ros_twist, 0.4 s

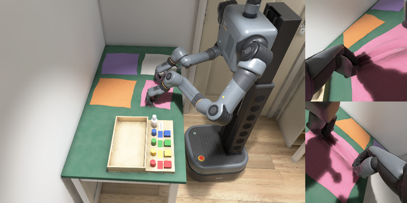R 436 -137 39, -1 1 -100, 99 -13 -1, 0, tips 17 46 121, 24 57 124, 6 57 124, -13 52 121. L 503 21 17, 2 0 -100, -99 11 -2, 0, tips 18 -42 121, 25 -59 125, 6 -59 124, -13 -53 121. Base. Camera 602 1020 1051, -6 -69 -72, -100 9 0

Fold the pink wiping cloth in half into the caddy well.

right_twist: {linear: {x: 0.004, y: 0.000, z: 0.010}, angular: {x: 0.00, y: 0.00, z: -0.07}}
right_gripper: {position: 0.000}
right_thumb: {thumb_x: 0.000, thumb_y: 0.000, thumb_z: 0.000}
right_index: {index_x: 0.000, index_y: 0.000, index_z: 0.000}
right_middle: {middle_x: 0.000, middle_y: 0.000, middle_z: 0.000}
right_ring: {ring_x: 0.000, ring_y: 0.000, ring_z: 0.000}
left_twist: {linear: {x: -0.001, y: 0.001, z: 0.017}, angular: {x: 0.00, y: 0.00, z: -0.08}}
left_gripper: {position: 0.000}
left_thumb: {thumb_x: 0.001, thumb_y: -0.003, thumb_z: -0.001}
left_index: {index_x: 0.000, index_y: 0.000, index_z: 0.000}
left_middle: {middle_x: 0.000, middle_y: 0.003, middle_z: 0.000}
left_ring: {ring_x: 0.000, ring_y: 0.000, ring_z: 0.000}
cmd_vel: {linear: {x: 0.000, y: 0.000}, angular: {z: 0.000}}
